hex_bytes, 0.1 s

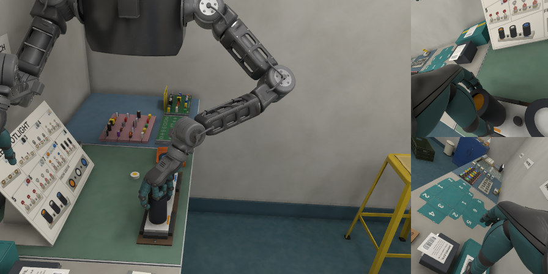R -409 463 634, 0 100 0, -3 0 -100, 96, tips 15 -12 123, 21 106 124, 4 106 125, -13 107 122. L -108 695 871, 1 100 0, 75 -1 66, 68, tips 15 -5 124, 24 -88 126, 7 -88 125, -10 -40 66. Base. Camera 1626, 2 48 87, 100 -5 0

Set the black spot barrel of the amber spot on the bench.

8008008008008008000008008008008008008008008008008008008007FC80F8048047F99D0499800800800800800800800800800800800800800800800
